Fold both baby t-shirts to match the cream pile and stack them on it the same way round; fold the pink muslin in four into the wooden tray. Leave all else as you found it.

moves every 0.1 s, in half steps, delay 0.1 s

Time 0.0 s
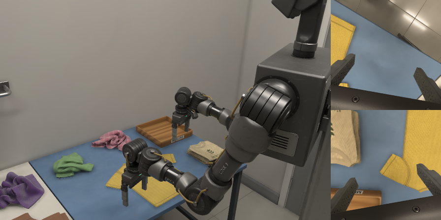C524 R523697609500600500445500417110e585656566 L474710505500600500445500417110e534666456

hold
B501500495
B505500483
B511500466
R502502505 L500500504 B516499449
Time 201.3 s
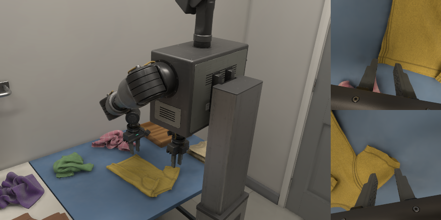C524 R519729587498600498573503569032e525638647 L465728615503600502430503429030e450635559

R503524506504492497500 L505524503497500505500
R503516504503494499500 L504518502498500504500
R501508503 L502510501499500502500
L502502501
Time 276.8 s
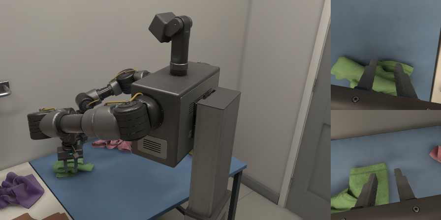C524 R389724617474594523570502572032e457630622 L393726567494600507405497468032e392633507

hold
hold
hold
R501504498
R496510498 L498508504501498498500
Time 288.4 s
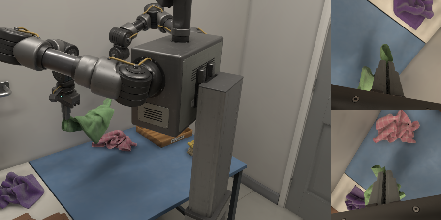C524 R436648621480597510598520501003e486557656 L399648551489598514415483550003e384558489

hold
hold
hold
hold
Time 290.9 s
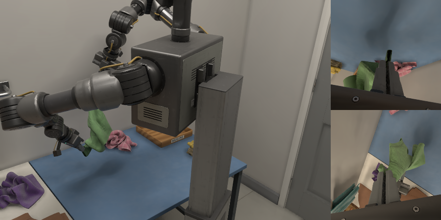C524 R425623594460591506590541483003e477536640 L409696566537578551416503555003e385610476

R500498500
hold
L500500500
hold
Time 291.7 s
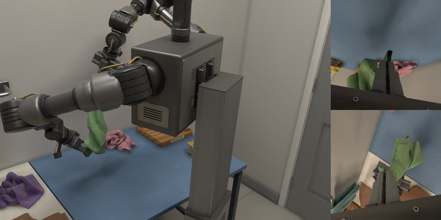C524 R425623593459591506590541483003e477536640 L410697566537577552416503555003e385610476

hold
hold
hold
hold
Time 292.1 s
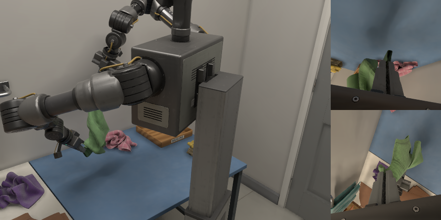C524 R425623593459591506590541483003e477536640 L410697566537577552416503555003e385610476

hold
hold
hold
hold
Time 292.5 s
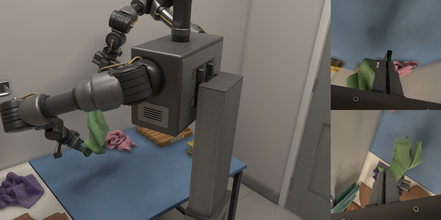C524 R425623593459591506590541483003e477536640 L410697566537577552416503555003e385610476

hold
hold
hold
hold
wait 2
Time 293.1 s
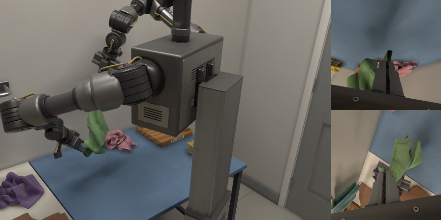C524 R425623593459591506590541483003e477536640 L410697566537577552416503555003e385610476

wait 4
R506508510503500499500 L497482494494498503500
R513516523504500497500 L492464485489498508500
R520524535503500495500 L487448477486498513500
R524528541504500493500 L485442472485496517500
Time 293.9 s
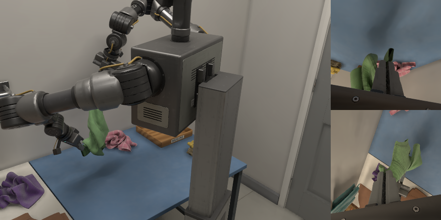C524 R427625597461592507590540484003e479538642 L408691564532582548416502553003e383604475

R524534544504500493500 L483434471482496518500
R524534544504498493500 L483432471482496518500e485424508
R524536541501498494500 L486436470483496516500
R523536543500498496500 L490438472484496514500
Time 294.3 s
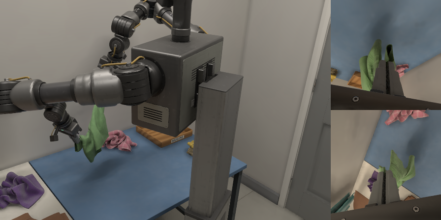C524 R431632606466594509592535486003e482543648 L405678558520590539414497551003e380590475

R522540541500498496500e525528535 L494440472485496512500
R522542541500496496500e526530533 L499440472487494511500
R521546538497496496500e529538535 L503440472488494510500
R521550538497496496500e533546540 L504442471488494510500
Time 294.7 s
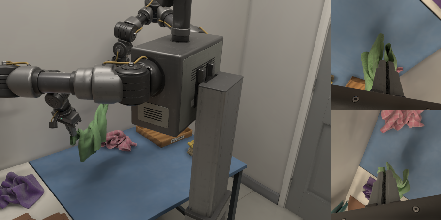C524 R436641614468595507594532488003e488550655 L404666552511595531412494547003e380579476

R519550537497496496500e533544537 L506444471489494508500
R518548534497496496500e529540531 L507448474492494507500
R517540529497496496500e527534525 L506456476493494505500
R510528519e523524521 L505468482493496505500
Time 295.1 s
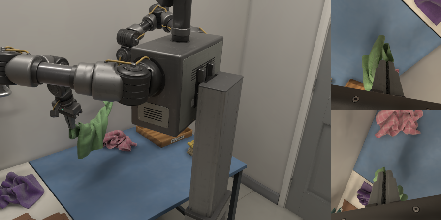C524 R439651621471595504595530490003e494559662 L405655547504597525411492544003e380569476

R505516512498498499500e512512508 L503482490
Re504502502 L500494496
hold
hold
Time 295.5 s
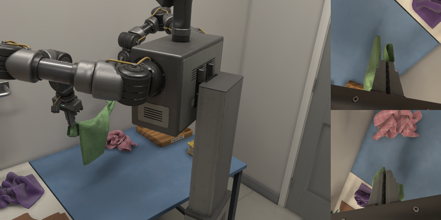C524 R440653623471596503595529490003e495560663 L405653546503597524410492543003e380566476

hold
hold
hold
hold
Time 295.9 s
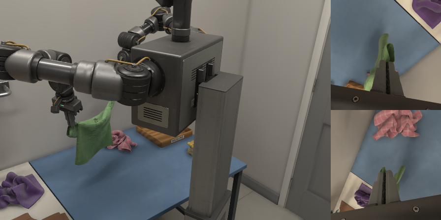C524 R440653622471596503595529490003e495560663 L405653545503597524410492543003e380566476

hold
hold
R502500501
R504500505 L498500495
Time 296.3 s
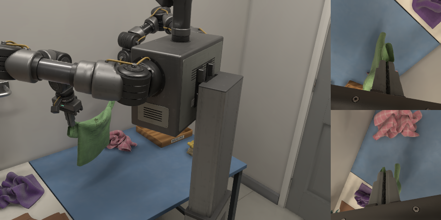C524 R440653622471596503595529490003e495560663 L405653545503597524410492543003e380566476

R504500509 L496498491
R505498512 L495498488
R505498512 L495498488
R506500510 L496500487
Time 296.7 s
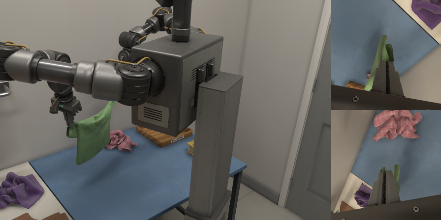C524 R441653625471596503595529491003e498560664 L404653544503597524410492543003e380566474

R506500510 L496500487502500501500
R505500512 L495500488
R505500512 L497500489
R505500512 L497500489
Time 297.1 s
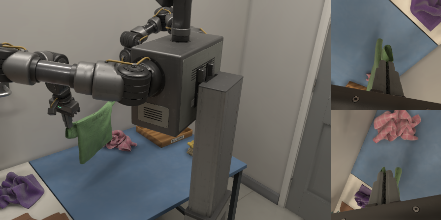C524 R442653627471596503595529491003e500561665 L403653541502597525410491543003e380567471

R505500512 L495500488
R505498512 L495500488
R505498512 L496500487
R505500512 L496500487
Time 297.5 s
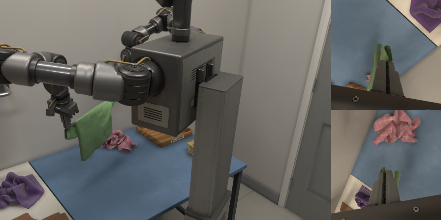C524 R443653629471596503595529491003e502561666 L402653539502597525410491543003e380567468

R505500512 L495500488
R507500513 L495500488
R500500500 L502500501
R498500495
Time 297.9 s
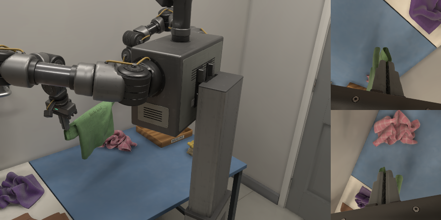C524 R444653630471596503595529490003e504562667 L402653538503597525410491543003e380567466

hold
hold
L498498499
hold
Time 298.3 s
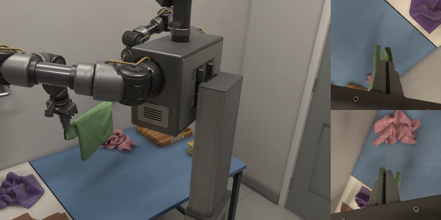C524 R443653630471596503595529490003e503561667 L402653538502597525410491543003e380567467

hold
hold
hold
hold
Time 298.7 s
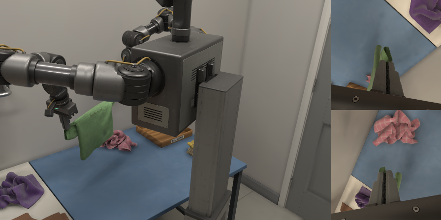C524 R443653630471596503595529490003e503561667 L402653538502597525410491543003e380567467

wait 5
B500500499
B498500490
B496500475
R504498502 B493500458
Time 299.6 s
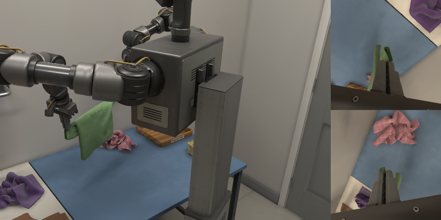C524 R447653631471596504595529488003e508561667 L403653541503597525412491546003e379567471

R509498505 L505496503 B491500444
B490501435
L505498503 B489501428
B488501427
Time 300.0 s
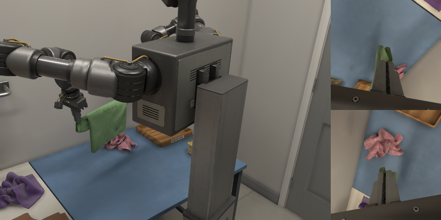C524 R473653641472596509591529471003e539561665 L413653560507597524421491561003e377567495

B489501431
B490501438
B492500449
B494500465
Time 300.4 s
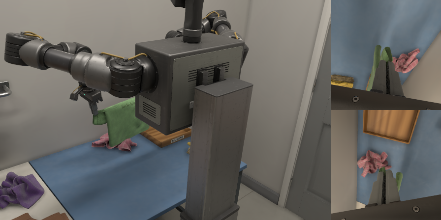C524 R500652645474596514584530455003e569561657 L427653576511597522433491574003e379567519

L496500498 B497500481
R496500500
R494500499 L493502496
hold
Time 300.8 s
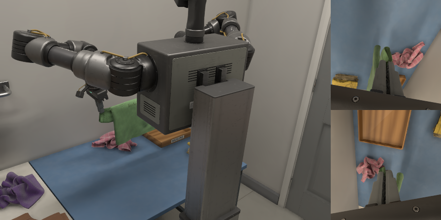C524 R505653646474596515583529452003e575561655 L429653579512597521436491576003e380567523

hold
hold
hold
hold
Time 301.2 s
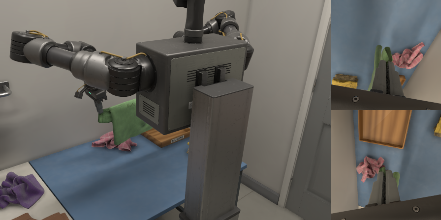C524 R504653645475596515583529452003e574561655 L429653579512597521436491576003e380567523

R498500499
hold
hold
hold
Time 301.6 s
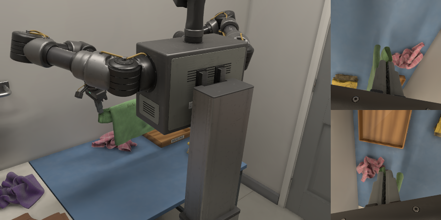C524 R504653645475596515583529452003e574561655 L429653579512597521436491576003e380567523

hold
hold
L500500500
hold
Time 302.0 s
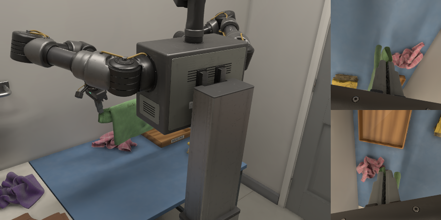C524 R504653645475596515583529452003e574561655 L429653579512597521436491576003e380567523

hold
hold
hold
hold
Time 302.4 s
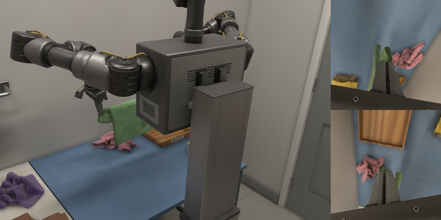C524 R504653645475596515583529452003e574561655 L429653579512597521436491576003e380567523

hold
hold
hold
hold
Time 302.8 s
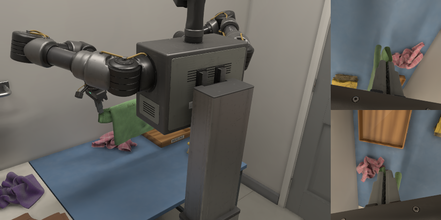C524 R504653645475596515583529452003e574561655 L429653579512597521436491576003e380567523

hold
R500502500 L498500499
R486512502496500500500 L486512502500498504500
R470526502489498499500 L471524503503496508500
R453538503485498499500 L457538505503496511500
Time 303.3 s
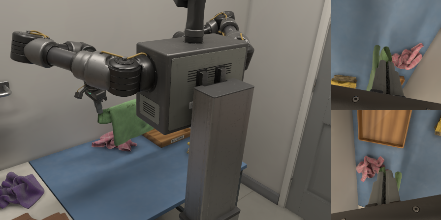C524 R502655645475596511583528452003e572563655 L427655579510597522435489575003e379569523

R446546504485498499500 L450544506503494513500
R448552500488498498500 L450552501502494510500
R453556496491498500500 L454554497503496508500
R461560489 L463558490
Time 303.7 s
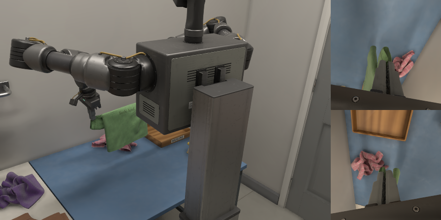C524 R491665646476597502584522451003e563571656 L417665580503597524433484573003e378575521

R467564485 L469562486
R474566484500500500500e460542495 L474566484e494538481
R482568486e467542494 L481568485e497540485
R500568478498500499500 L499566477
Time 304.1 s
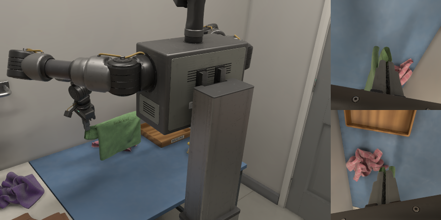C524 R486678643476597501584522451003e555580655 L412678577502597524434483573003e377583517

R518564464 L517562466498500499500
R536560451497500496500 L535558450496500498500
R545558442497500496500 L545556442496500498500
R547558443496500495500 L546558441496500498500
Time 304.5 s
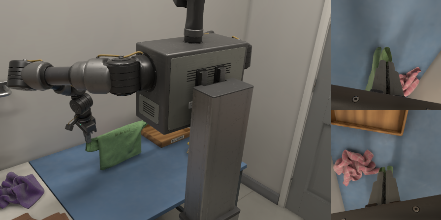C524 R491691634477597499585519451003e555590654 L417691569503597522433485573003e377593514

R542556450e513544496 L543556448497502496500
R539556455e512540495 L538556452e507542490
R540558453498500499500e513544493 L540558453496500498500
R539554455498500499500e514544491 L538554457498500499500
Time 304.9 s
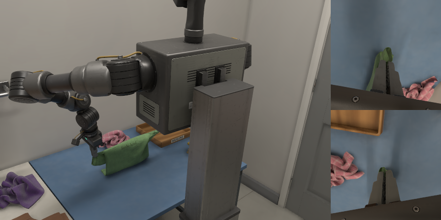C524 R499702624478598498585518451003e558598653 L425702559504598521433488574003e378602512

R542554454496500498500 L539554455498500499500
R538550457 L536550456
R538550457499500497500 L536550456498500499500
R538550457499500497500 L536548456497500496500
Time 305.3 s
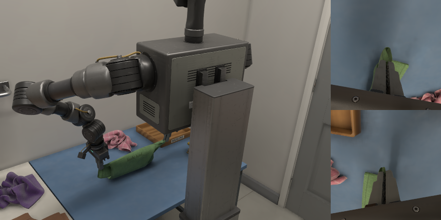C524 R507713615480598497585516450003e561608651 L433713550505598520433489574003e381612510

R538548457 L538548457
R540548458496500498500 L539548455498502499500
R541546456 L540548453498502499500
R540544458497500496500e531552480 L538544457e517540484
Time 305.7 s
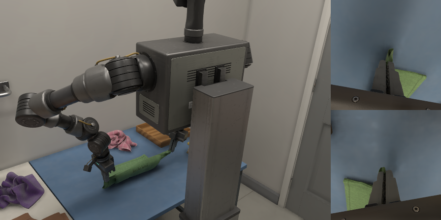C524 R515723606481598495586514450003e565617647 L441723541507598518434491574003e384622505

R535540462e529548479 L532540460499500497500
R527534469e520536483 L525532468498500499500
R521526477498500499500 L520526474498500499500
R512514486 L512514486498500499500
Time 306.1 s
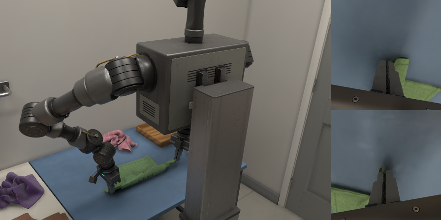C524 R521730600482598494586513450003e569625644 L447729534508598517433492574003e387628503

hold
hold
R502500501
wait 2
R498504499 L502504501
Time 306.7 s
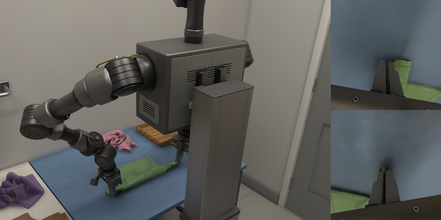C524 R521730599482598493586512450003e569625644 L447730534508598517433493574003e388628502

R497508496 L504510502
R496508495502500501500 L504512502
R495506497502500501511 L504510502499500497511
R496504498
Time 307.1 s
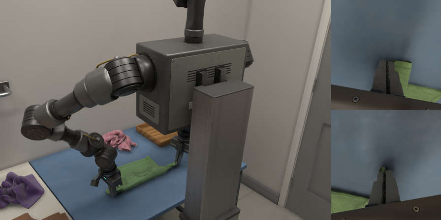C524 R521732599482598494586513450003e569627643 L448732534508598516433493574003e389630503

hold
hold
R500500500500500500514 L500500500502502501514
hold
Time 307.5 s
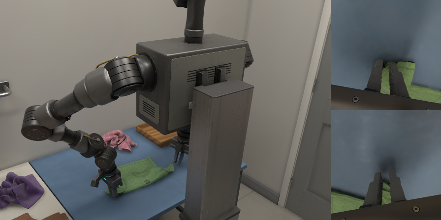C524 R520732598482598494586513450021e568627643 L448732534509598516433494574021e388630503

L501500498500500500500
hold
R500496500 L500498500
R500488500501504498500 L499490502
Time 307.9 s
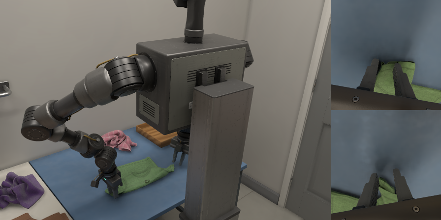C524 R520732598482598494586513450028e568627643 L448732534509598517433494574028e389630503

R500478500499508497500 L499478502499500502500
R500466500497514496500 L499466502497500501500
R501458503498518495500 L501460503496498500500
R499458502498522495500 L499462506495498502500
